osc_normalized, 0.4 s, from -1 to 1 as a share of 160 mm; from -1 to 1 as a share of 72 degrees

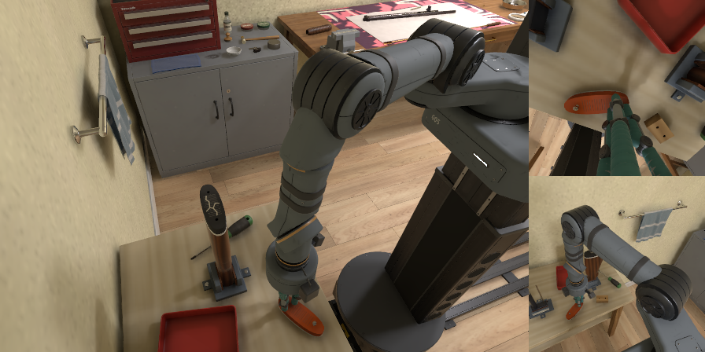R 519 124 38, -1 0 -100, 97 -26 -1, 17. Base. Camera 656 417 777, -19 -68 -71, -96 27 0

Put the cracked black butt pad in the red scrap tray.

[0.001, 0.000, 0.132, 0.000, 0.000, -0.025, 0.09, 0.000, 0.000, 0.000]
